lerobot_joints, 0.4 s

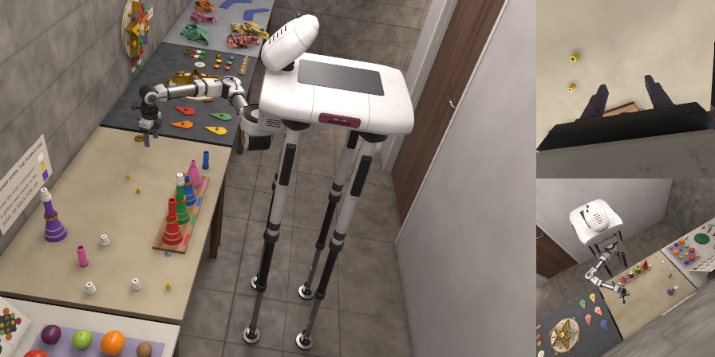R joints 69 91 -87 108 -87 93 -130, 702 -129 145, 0 0 -100, -20 -98 0, 64. Torso joints 659. Base. Camera 179 1418 1301, 0 -77 -63, -99 -10 12
{"j1.pos": 69.5, "j2.pos": 91.4, "j3.pos": -86.6, "j4.pos": 107.7, "j5.pos": -87.4, "j6.pos": 92.9, "j7.pos": -130.0, "grip.pos": 58, "t1.pos": 658.9, "forward.pos": 0.0, "left.pos": 0.0, "turn_left.pos": 0.0}

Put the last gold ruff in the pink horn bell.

{"j1.pos": 67.5, "j2.pos": 89.0, "j3.pos": -90.2, "j4.pos": 91.1, "j5.pos": -91.0, "j6.pos": 89.9, "j7.pos": -140.5, "grip.pos": 58, "t1.pos": 658.9, "forward.pos": 0.0, "left.pos": 0.2, "turn_left.pos": 0.0}
